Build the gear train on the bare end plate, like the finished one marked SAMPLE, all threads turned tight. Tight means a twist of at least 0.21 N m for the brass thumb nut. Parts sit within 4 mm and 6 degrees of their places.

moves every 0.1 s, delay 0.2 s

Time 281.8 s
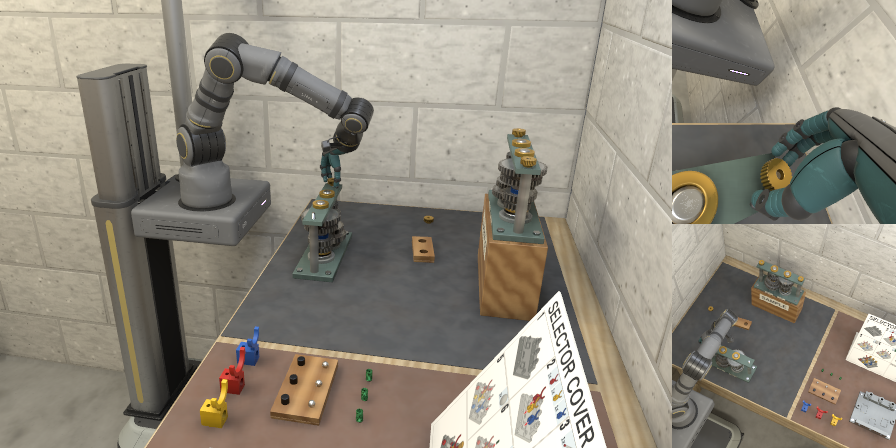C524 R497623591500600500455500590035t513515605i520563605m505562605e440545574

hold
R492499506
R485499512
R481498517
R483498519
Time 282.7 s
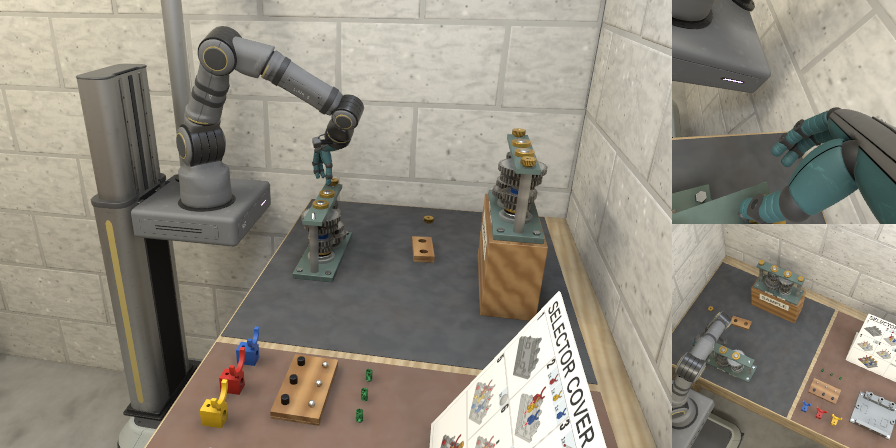C524 R491622600500600500456500590036t523514605i520563605m505562605e436542579

R525503493t492506499
R515503481t498498501
R502502477t499495501
R493501480
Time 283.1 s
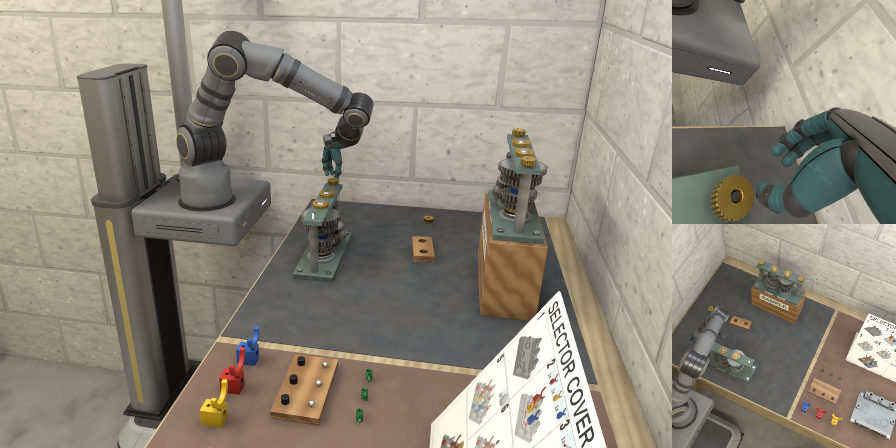C524 R498622599500600500455500590028t512522604i520563605m505562605e441545576

R485501486t502495501
R480500493t505495501
R479500503t508498501
R481499512t511504500
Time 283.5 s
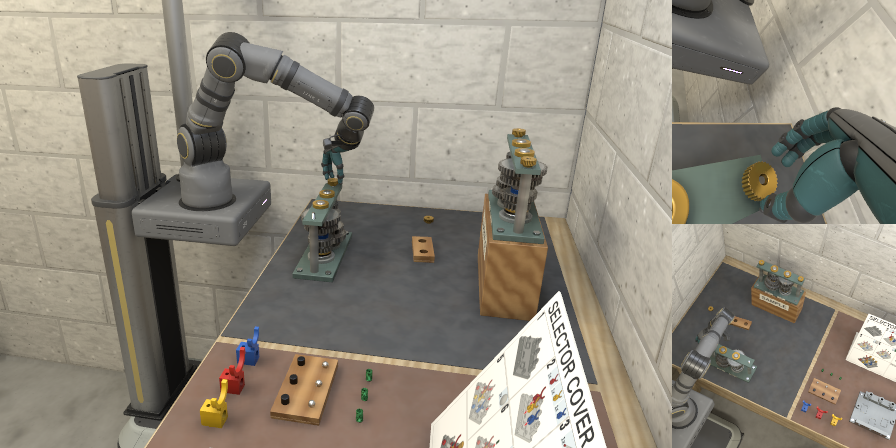C524 R496623594501600500455500589039t505511604i520563605m505562605e439544576

R489497522t512511500
R499496527t508518500
R514497522t501522499
R525500510t494519499
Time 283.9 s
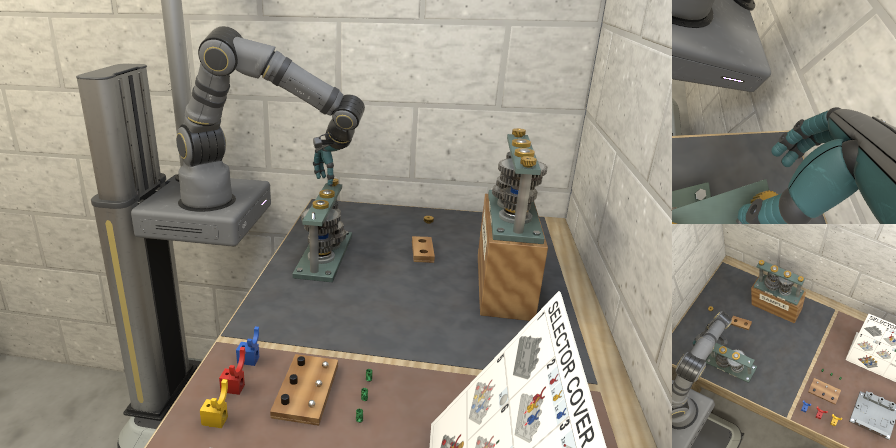C524 R491622598500600500456500590044t524506604i520563605m505562605e436542579

R525503494t492511499
R515504482t494499500
R502502478t495494501
R492501479t496490501
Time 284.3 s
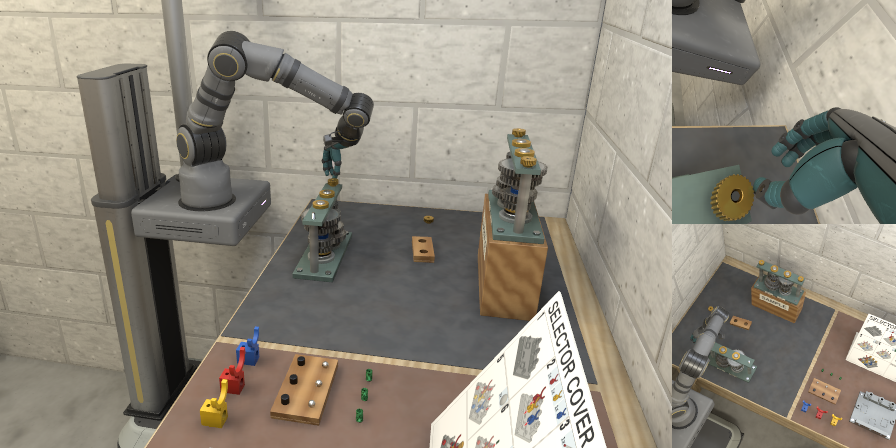C524 R499623599500600500455500589024t516526603i520563605m505562605e441545576

R485501484t499489502
R480501492t503490501
R479500501t508495501
R481500507t510501501
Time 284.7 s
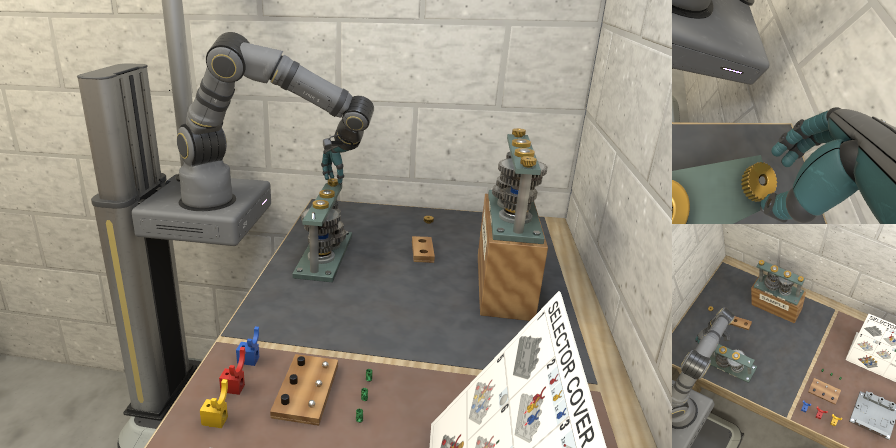C524 R496623594501600500455500589039t505511604i520563605m505562605e439544576

R483500504t511508501
R487500497t508514500
R500500487t504516500
R513500481t500510499
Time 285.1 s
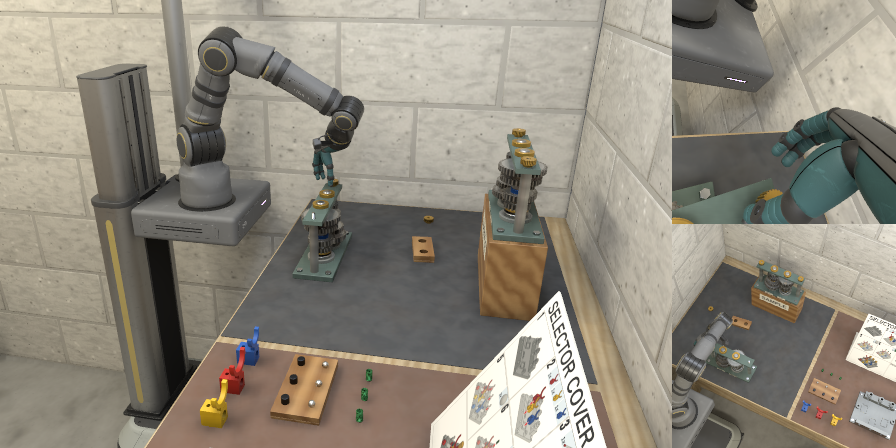C524 R490623595500600500455500590040t516510605i520563605m505562605e435542578

R520500486t497503500
R519499495t496500500
R514499501t497498500
R508499502
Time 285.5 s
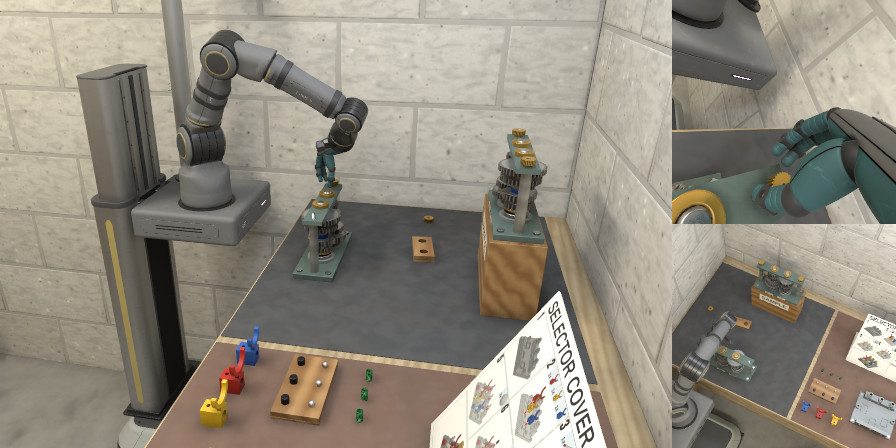C524 R495623590500600500455500589032t515518605i520563605m505562605e438544575

R504499501t499499500
hold
hold
hold
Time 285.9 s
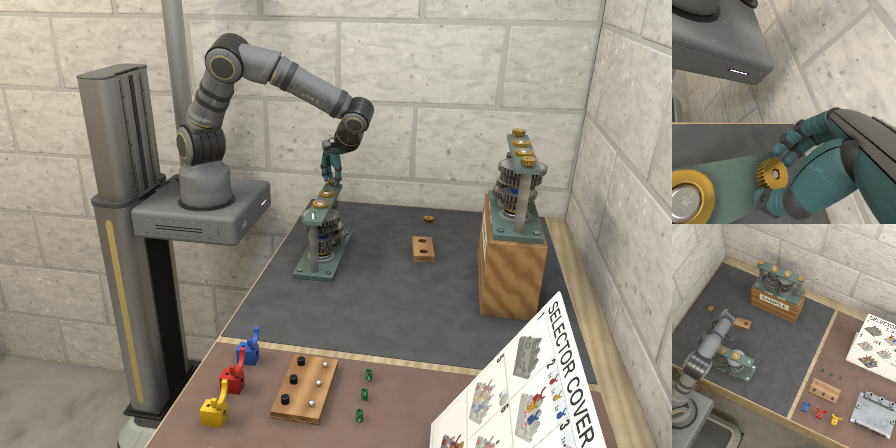C524 R497622591500600500455500590034t513516605i520563605m505562605e440545574

R500501499500494500500
R500501499500486500500
R500501499500467500500
R500500500500448500500t500503500i500497500m500497500
R500500500500435500500t500505500i500494500m500495500
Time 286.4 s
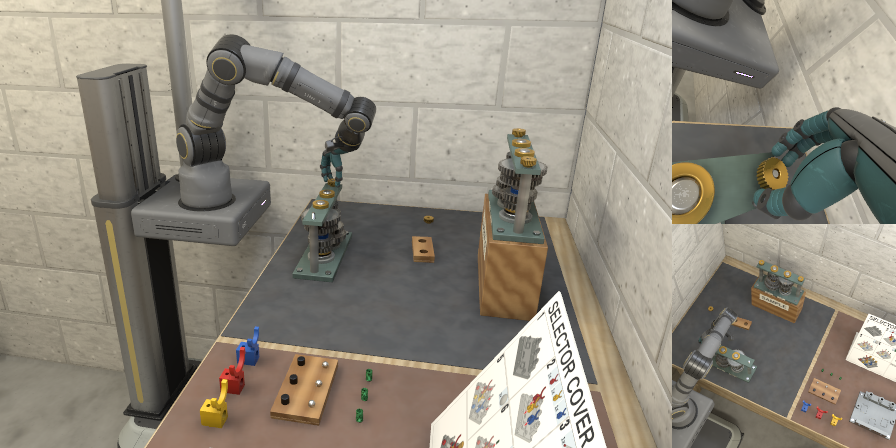C524 R497623591500600500443500582034t513516605i520563605m505562605e442547573

R501500500500431500500t500505500
R501500499499437500500t500505500i500494500m500495500e518510506
R501499500499449500500t500501500i500499500m500499500
R500499500499482500500t500507498i499497499m500497499
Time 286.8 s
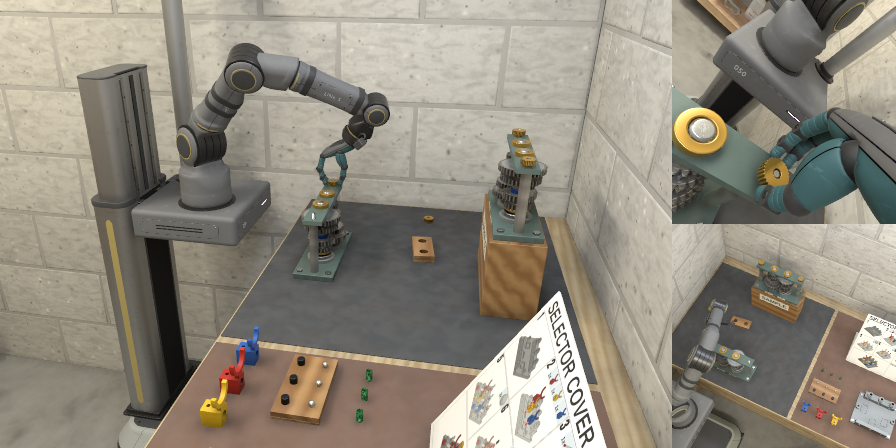C524 R497623591500600501402500522025t513520605i520557606m505558605e450551574

R500499500500517500500t500513496i499494498m500495498
R500500499500547500500t500517495i499491497m500493497
R500500499500563500500
R500499500500570500500t502517495i498491498m500492497
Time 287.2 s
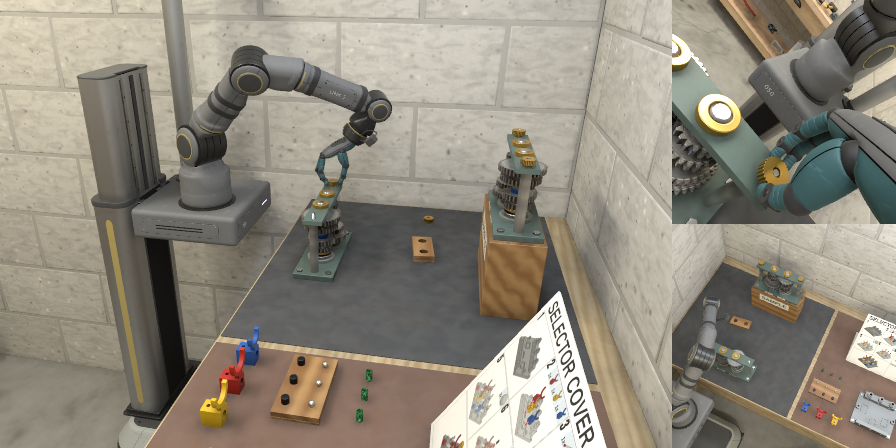C524 R497623591501600500405501531022t512522604i520556605m505557605e450552574

R500499500501572500500i498492498
R500499500501573500500
R500499500501573500500t503517495
R500499500501573500500
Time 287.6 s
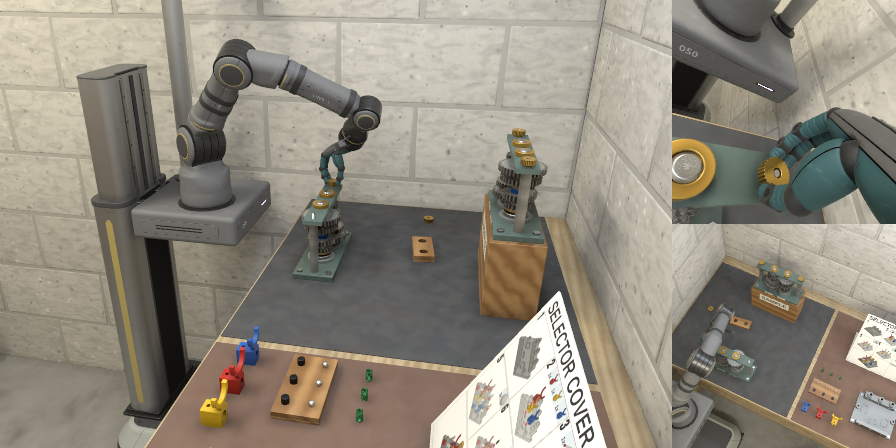C524 R497623591501600500449501586021t512522604i520555605m506556605e441546573

R501499500501573500500
R501499500501573500500
R501499499501573500500
R501499499500573500500
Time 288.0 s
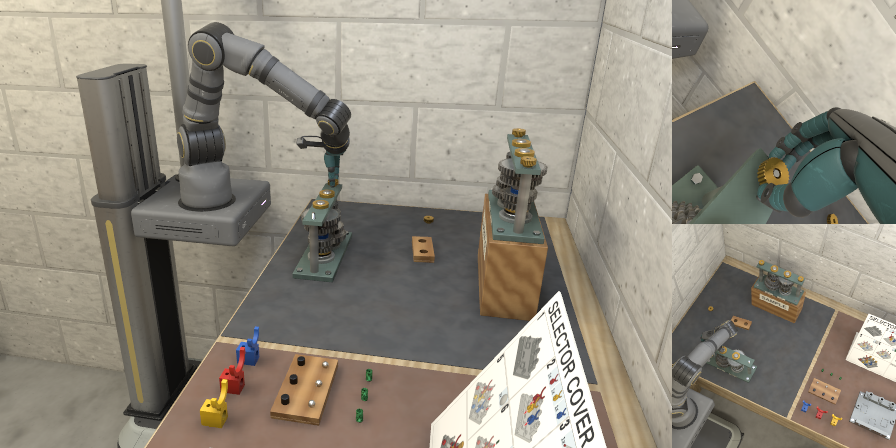C524 R497623591500600500529500596021t512522604i520555605m506556605e427538584

R501500499500573500500t503513496i499494498m499494498
R501499499500573500500t501504499i500498499m500498499
R500499499500569499500t501499500i500501500m500501500e471514575
R500499498500550499500t502499500i500502500
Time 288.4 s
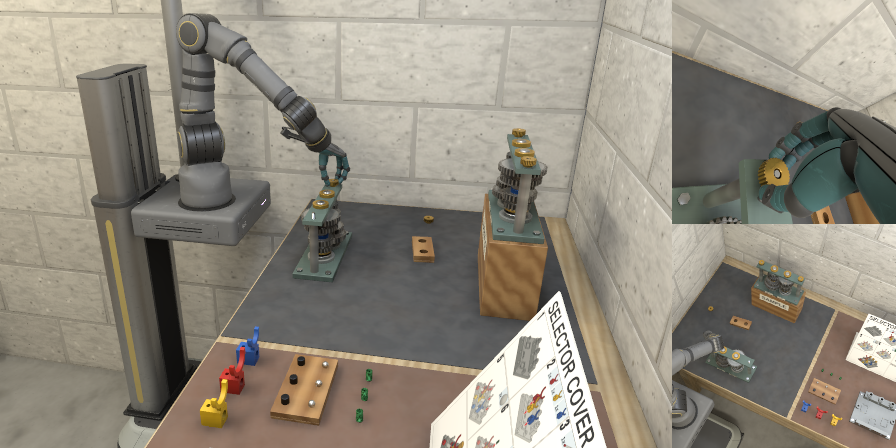C524 R497623591499600500591501542022t510521604i520555605m506556605e416535608

R500500498500528499500t502498500i499502500m500502500
Rt501498500i500502500m500502500
Rt501496500i500504500m500503500
Ri500504500
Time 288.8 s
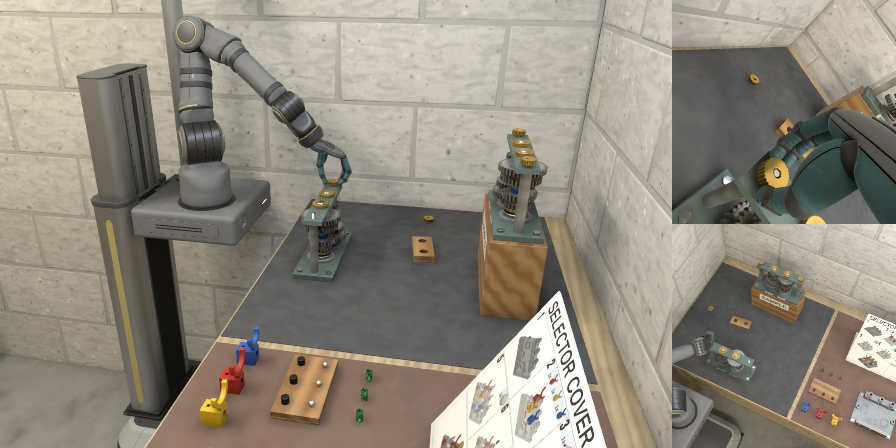C524 R497623591500600500600500499027t511519604i520558605m506559605e411539622

hold
R501500500500496500500
R501499500500489500500
R501499500500479500500
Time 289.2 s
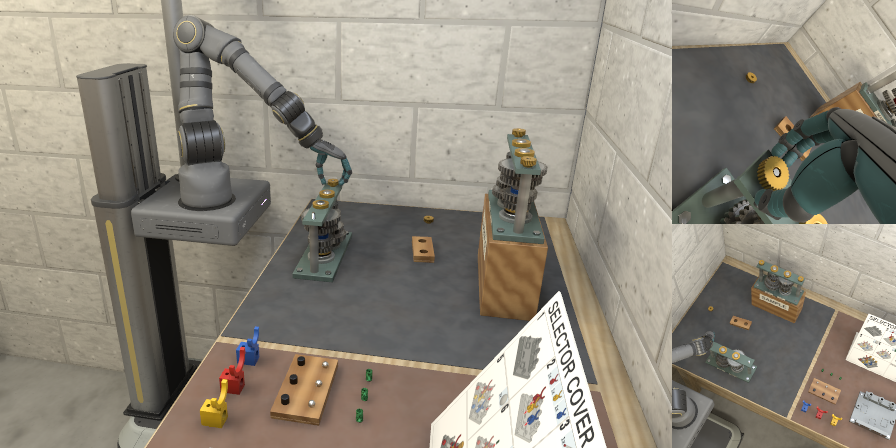C524 R497623591500600500600500500033t512516604i520562605m506561605e411539622

R501500499500470500500m499501500
R501500499500460500500t501500500
R501500498500450500500
R501500499500441500500
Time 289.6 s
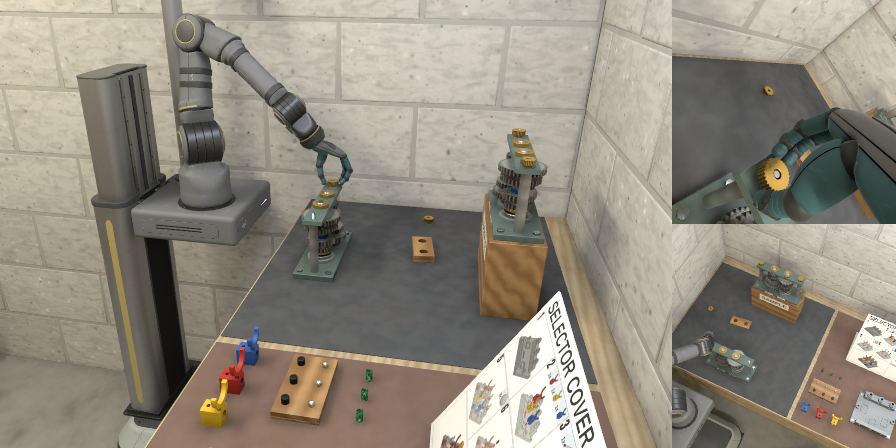C524 R497623591500600500596500529033t512516604i520562605m505562605e414536612

R501500498501434500500
R501500499501430500500
R500500498500428500500e537518433
R500500498500428500500
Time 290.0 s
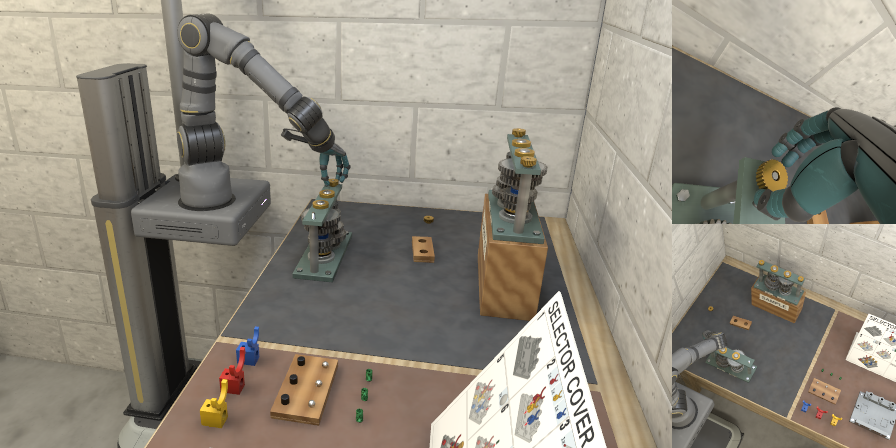C524 R497623591500600500543500590033t513516604i520562605m505562605e424536591

R500500498500428500500
R501500499500428500500
R501501500499428500500
R500500500499428500500t500502500m500499500
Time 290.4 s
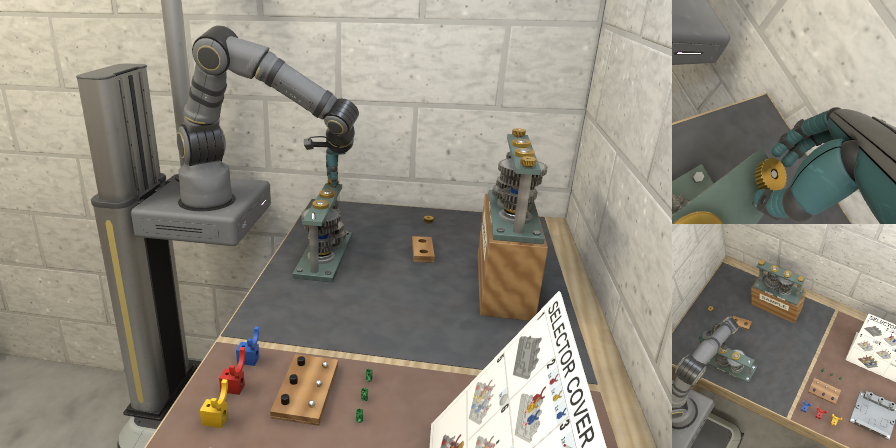C524 R497623591501600500472500596033t513516604i520562605m505562605e437544574

R500500500499427500500t501511499i499495500m500495499
R500499500499440501500t500502500i500499500m500499500
R500500500499462501500t501511498i499494499m500494498
Rt499496500i500501500m500501500
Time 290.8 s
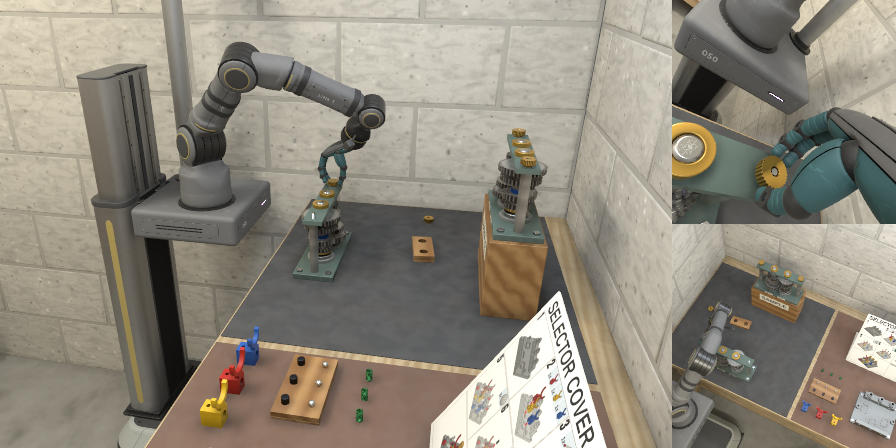C524 R497623591501600500411500546026t513521604i520559605m505559605e448551572

Rt499496501m500501501
R499499499500499500500t499496501m500497502
Rm500496501
Rm500495500
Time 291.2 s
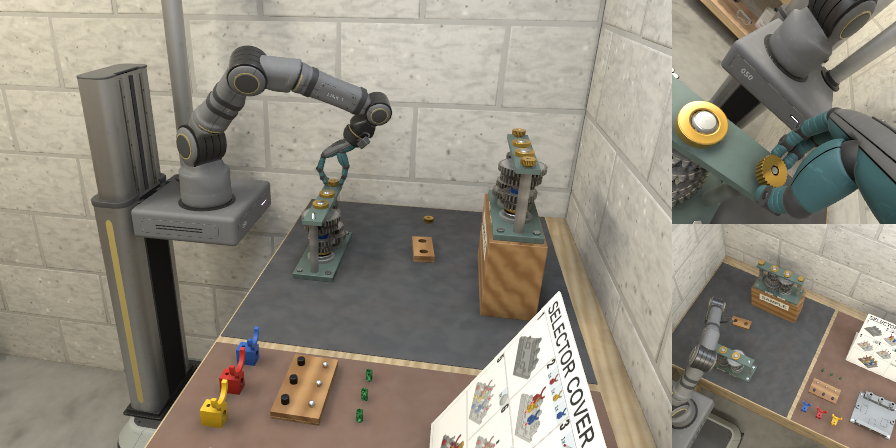C524 R497623591500600500405500532029t513518604i520560605m505559605e450552573

Rm500494499
Rt501516496i500494499m500492497
Rt503531489i499486496m500486493
Rt505540480i498480493m499481489
Rt504531486i498486495m499484491
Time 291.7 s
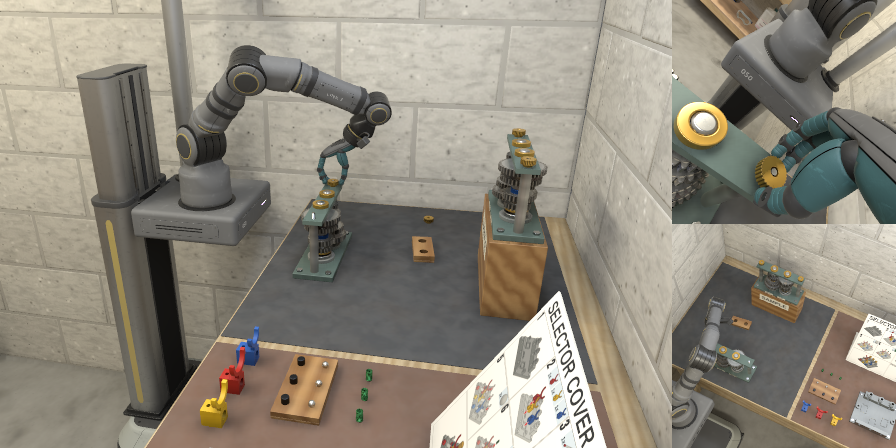C524 R497623591500600500405500532022t513521604i520558605m505555606e450552573

Rt503527490i498488497m500485494
Rt504530487i498485495m502485493
Rt505533484i498483494m501483492
Rt505537480i498481493m500481490
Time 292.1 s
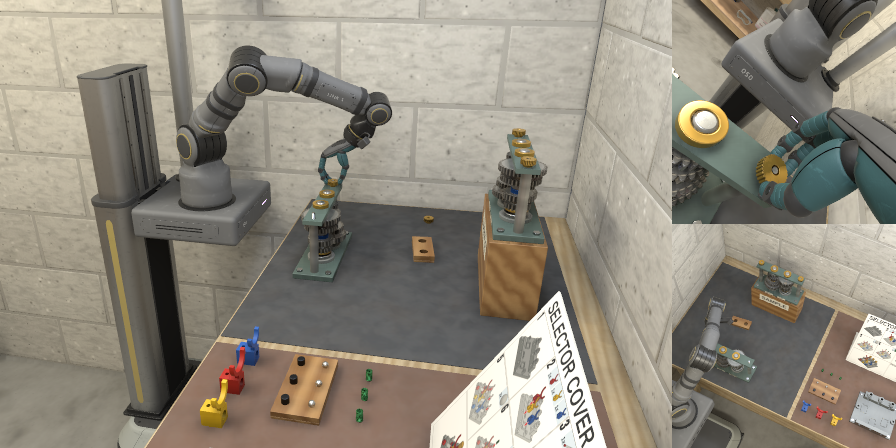C524 R497623592500600500405500532019t513524604i520557604m504553605e450552573

hold
Rt505537481
Rt505536481
hold
R499499499500501500500
R499499499500508500500
R499499499500515500500
R500500499500521500500
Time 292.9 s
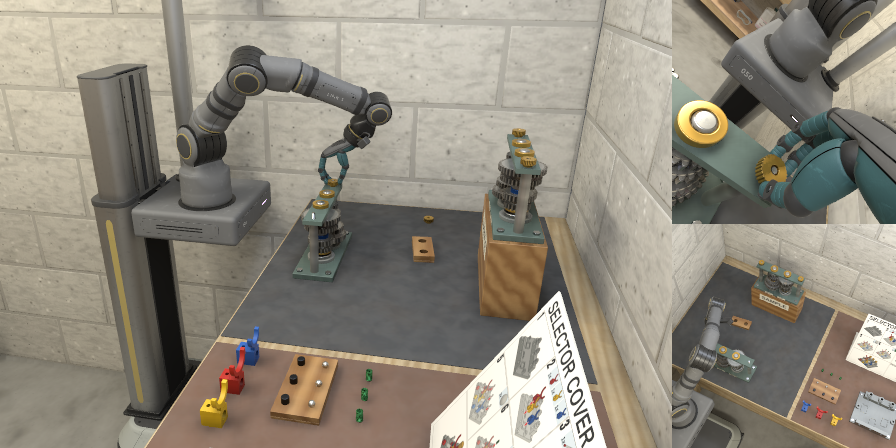C524 R498623591500600500406500534018t512524604i520557605m503552604e450552573

R500500499500524500500
R500499499500525500500
R500499499500524500500
R500499500500520500500
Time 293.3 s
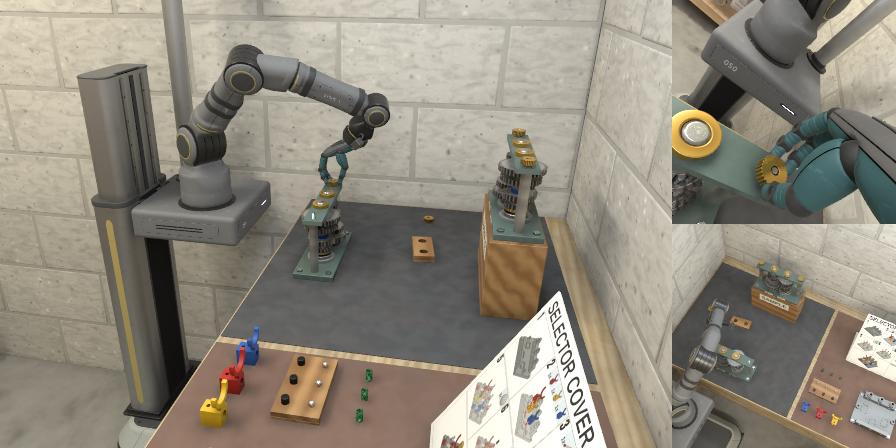C524 R497623591500600500415500553017t509524603i521556604m503552605e448551572

R500499500501515500500
R500499500500496500500t512535482i496482493
hold
Rt513536481i496481493
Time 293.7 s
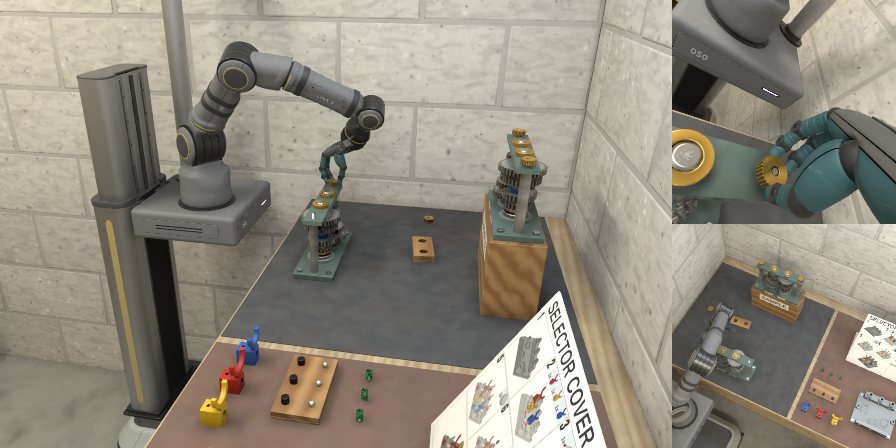C524 R497623591500600500428500570016t506525603i521555604m503552605e446550572

hold
hold
R499500499500503500500
R499500499500510500500t512536480i496480492m502483491
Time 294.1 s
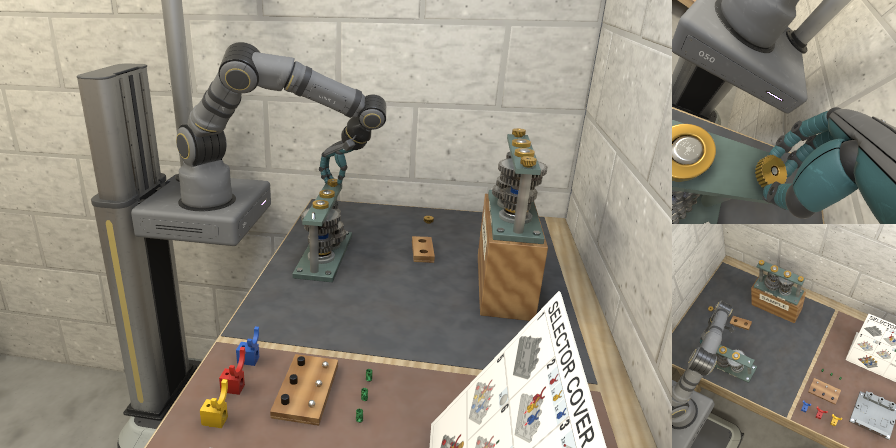C524 R498623591500600500422500563017t508525603i521556605m503552604e447550572

R499500499501517499500
R499499499501522499500
R499499499500523500500
R499499500500519500500
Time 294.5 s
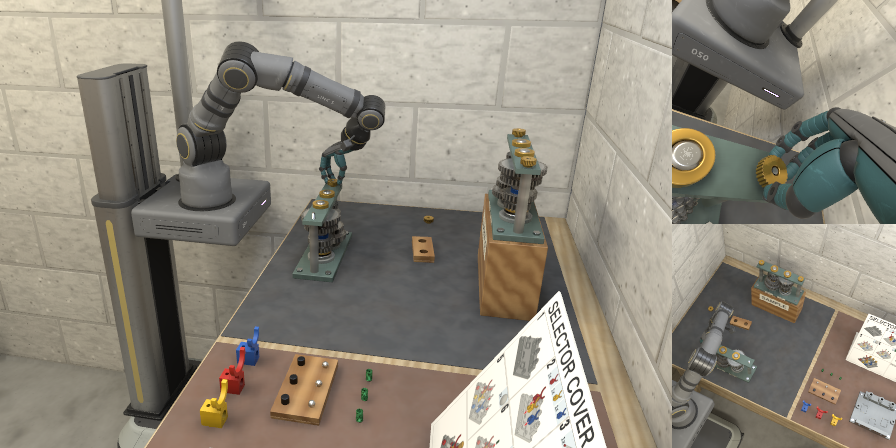C524 R498623591500600500430500571015t508525603i520556605m500549604e444549572

R498499499500514500500t514536480i497479491m504487493
R498499499500510500500
R498499499500509500500
R497499498500509500500t515535480m504490494
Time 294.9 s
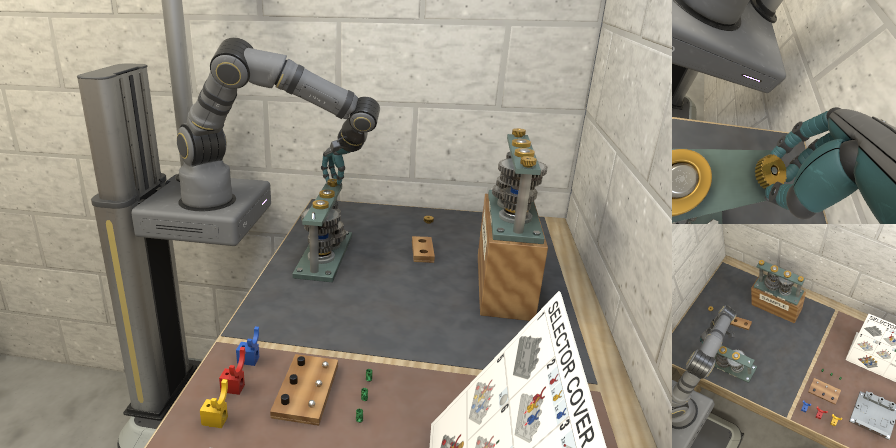C524 R498623591500600500447500585013t507526603i519556605m501546603e442547572

R497499498500511500500
R499499499500500500500
Rt508534482i500483494m499488493
hold
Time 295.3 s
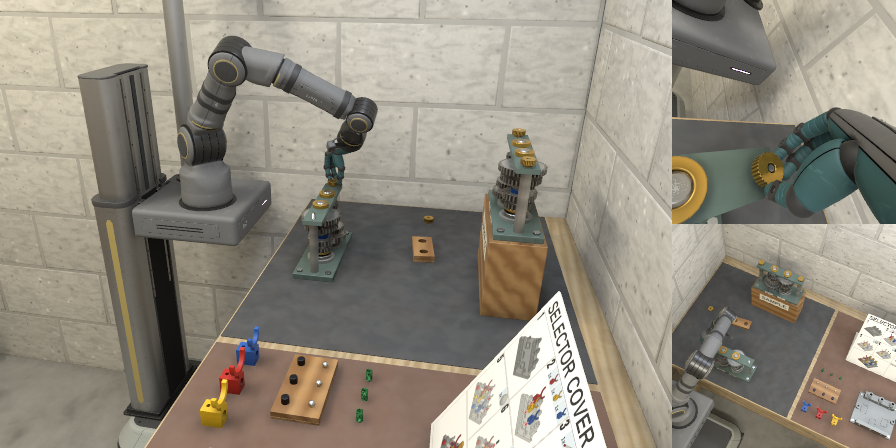C524 R499623592501600500454500589012t510526603i518555604m506547603e441546572

hold
Rt509534481i497475491m501496500
Rt511531483m501494499
Rm501493498
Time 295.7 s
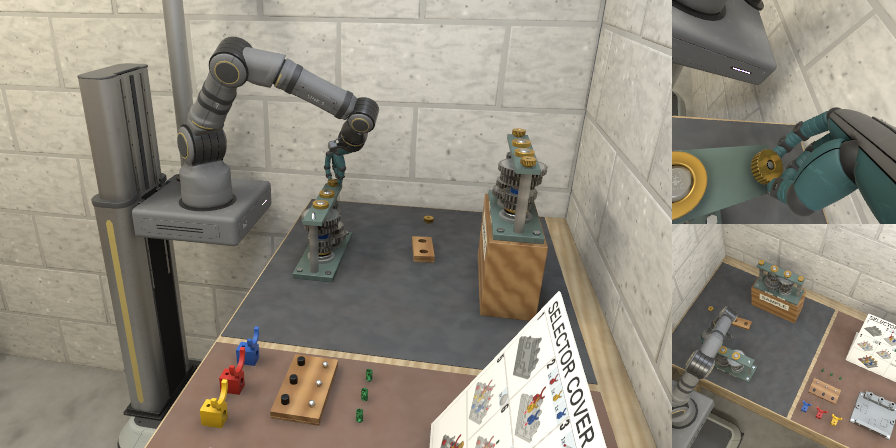C524 R499623592501600500451500587004t507531601i520557605m503539598e442547572

R495497498t512532482i500475490m500491495
R495493497
R495489496t505516494i500490497m500495498
R495485494499500501500t500496501i497501500m500500499
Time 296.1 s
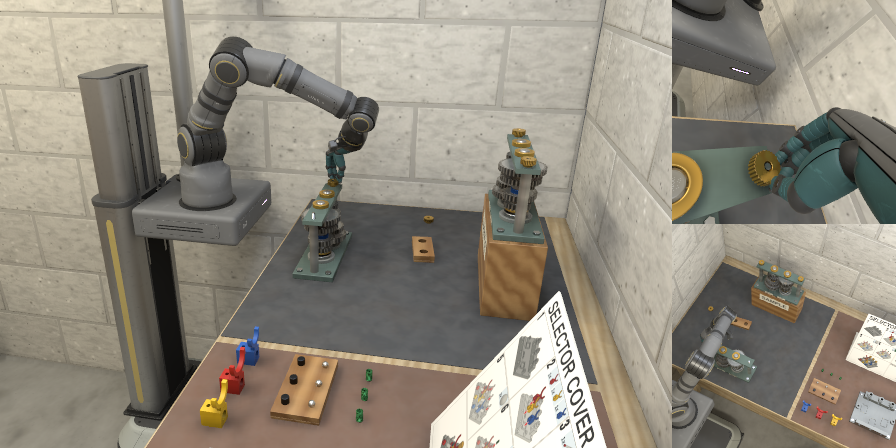C524 R499623593501600501451500587001t507533602i518554605m505539601e441547572

R495487493t499491502i497504500m499498498
Rt497491502i498506501m498497497
R499496499t500488502i499511501m500510501
Rt502484502i501515500m501519502
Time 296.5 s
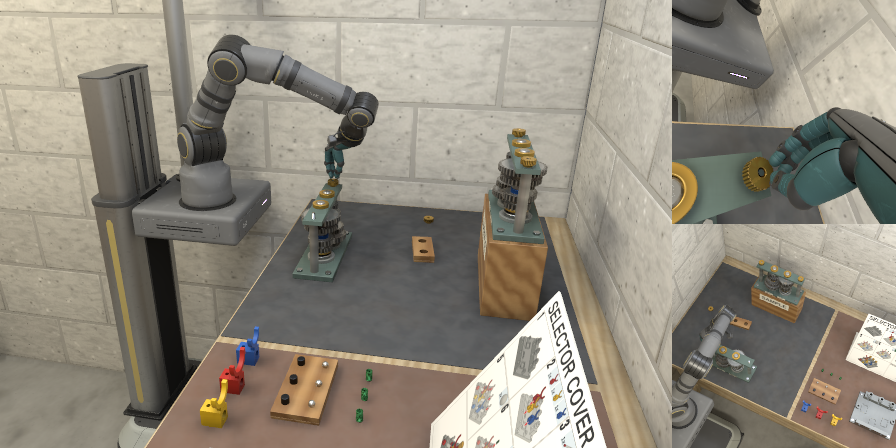C524 R498619591500600500451500587004t508532602i517554605m505542602e440546573

Rt504484502i502515500m501519503
Rt503488501i502508500m500516502
Ri502502500m500509501
Rt501497501i501498500
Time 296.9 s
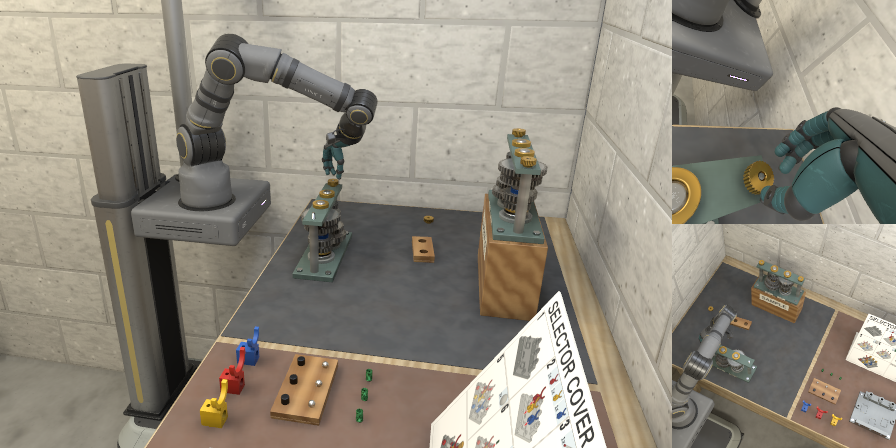C524 R498619591500600500451500587034t511517604i518569605m506559604e440546573

Ri501496500
Rm500501500
Rt501500500
R501499499
hold
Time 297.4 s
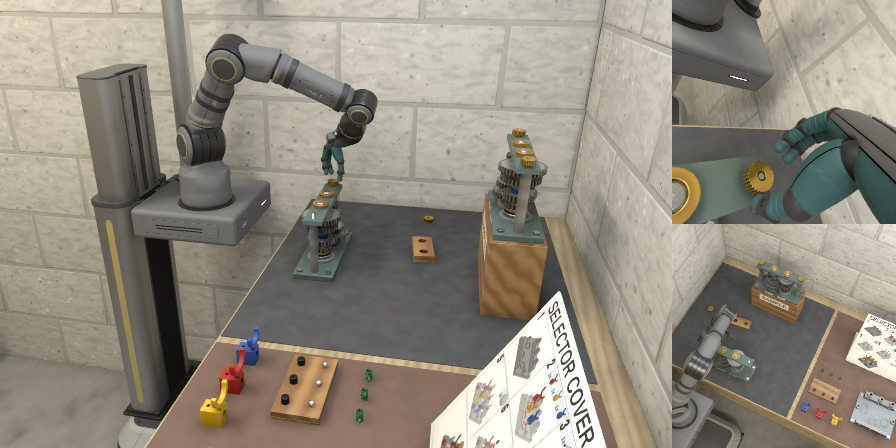C524 R498618591500600500451500587041t512513605i520566605m506566605e440546573

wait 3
R498501499
R497502498500500499500
R497504498
R498505499
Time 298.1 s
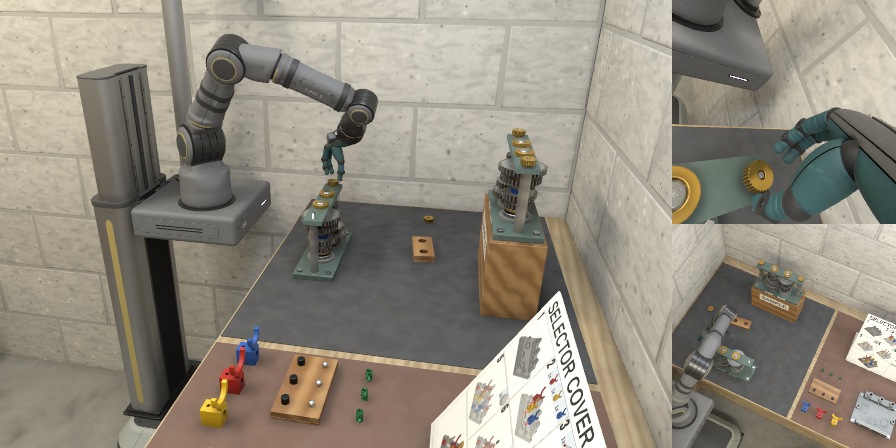C524 R498619591500600500451500587041t513513605i520566605m506566605e440546573

R499507499
R500507499
R500507499
R500507500
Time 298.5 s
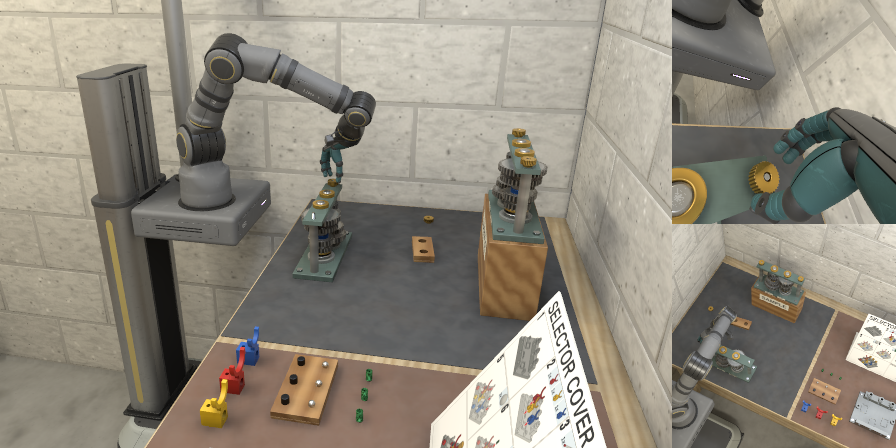C524 R497621591501600500451500587041t513513605i520566605m506566605e440546573

R500506500
hold
hold
hold
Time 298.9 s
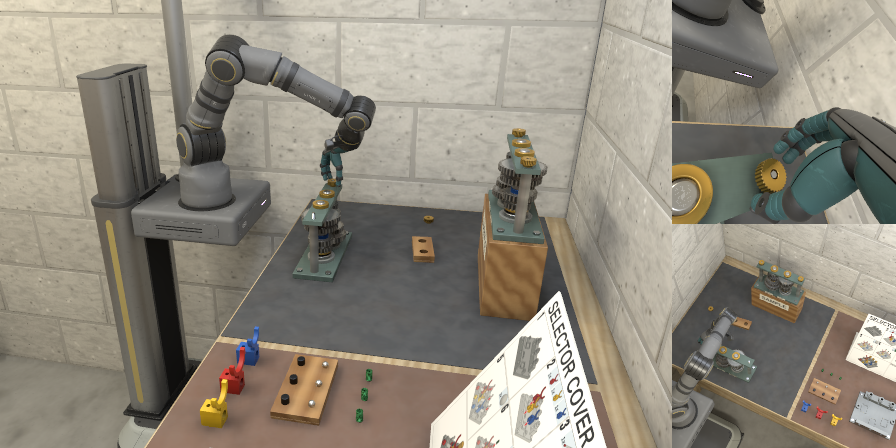C524 R497623591501600500451500587041t513513605i520566605m506566605e440546573

hold
Rt500505500i500495500m500496501
R501500499500500501500
Ri500495500m500495500
Rt500505500i500495500m500494500
Rt500504500i500495500m500494500
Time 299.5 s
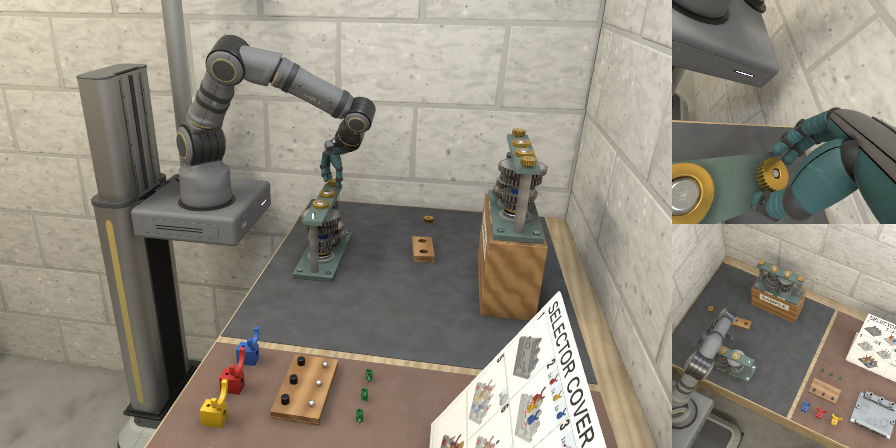C524 R497623591500600500451500587033t513517605i520562605m506562606e441546572

Rt500504500i500495500m500495500
Rt500505500i500495500m500494500
Rt500505500i500497500m500499500
Rt500508498i500496499m499495498
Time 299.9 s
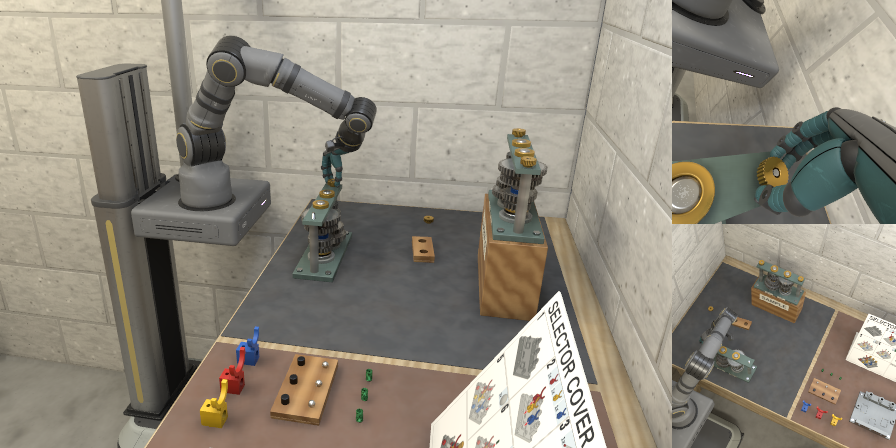C524 R497623591500600500451500587024t513520605i520557606m506556606e441547572

Rt502524491i498489496m499488494
Rt504537482i497481493m499481491
Rt505539480i497480492m499480490
Rt505539480i497479492m499479490
hold
Rt505538479
Ri499478491
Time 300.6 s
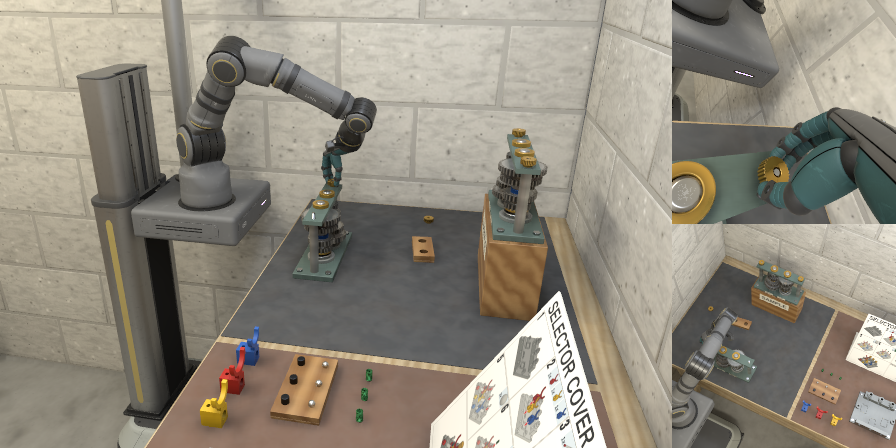C524 R497623591500600500451500587019t513523604i519556605m502554605e441547572

hold
hold
hold
Rt503538479
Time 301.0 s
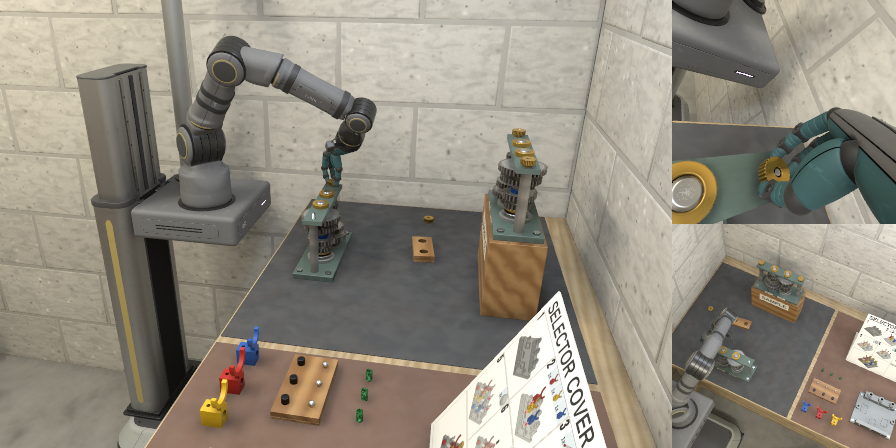C524 R497623591500600500451500587017t513524604i521556605m500552604e441547572

R500499500500504500500
R500499500500510500500
R500499500500516500500
R500499500500518500500
R500499500500518500500
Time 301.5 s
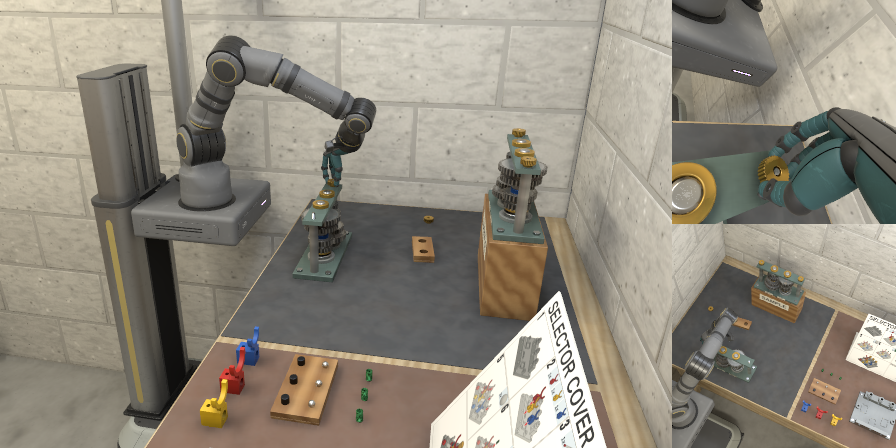C524 R497623591500600500456500590017t512524604i521556605m500552604e440546573

R500499500500517500500i495477491
R500499500500517499500
R500499500500516499500
R501500500500516500500
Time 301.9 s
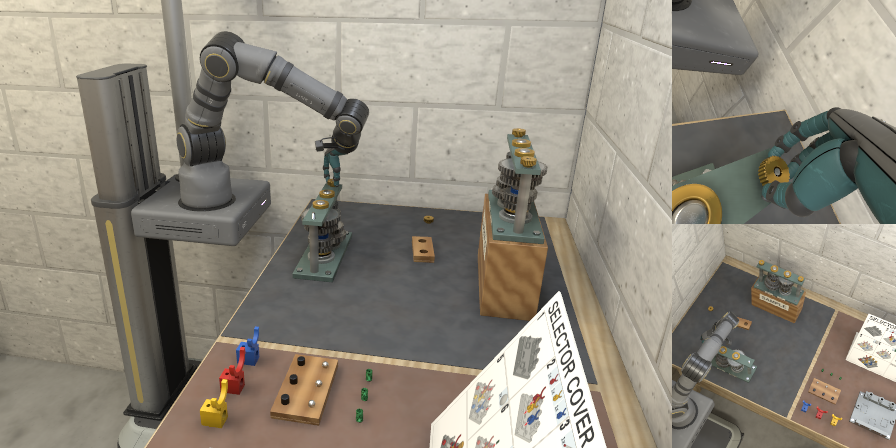C524 R497623591499600500475500597017t508524604i517556605m499552604e436543574

R500499500500515500500
R500499500500515500500
R500499499500515500500
R500499499500515500500
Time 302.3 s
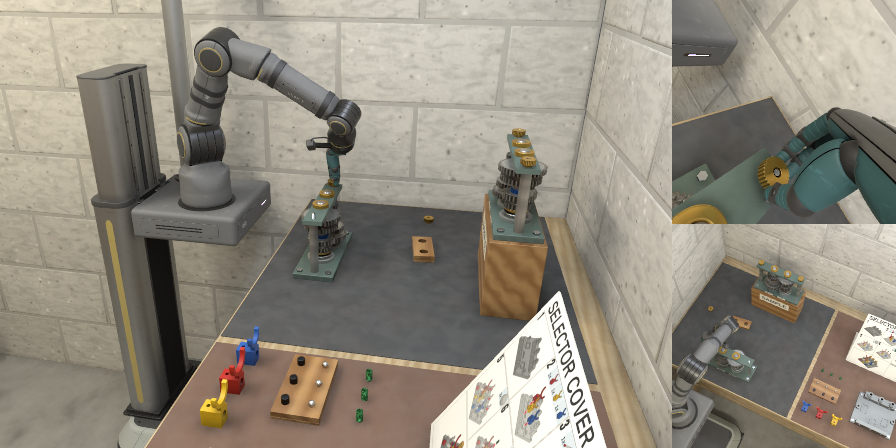C524 R497623591500600500492500600017t506524603i514557605m500551604e433541577

R500499499500515500500
R500499499500515500500
R499499499500514500500
R498499499500511500500t512536481i503477490m504487493
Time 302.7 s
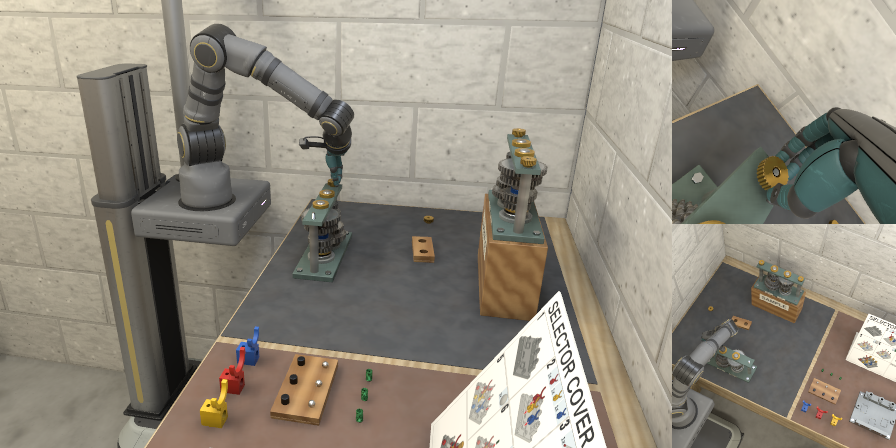C524 R497623591500600500509500600015t505525603i514556605m500549603e430540580

R498499499500507500500
hold
Rt514535481i500477490m502487494
hold
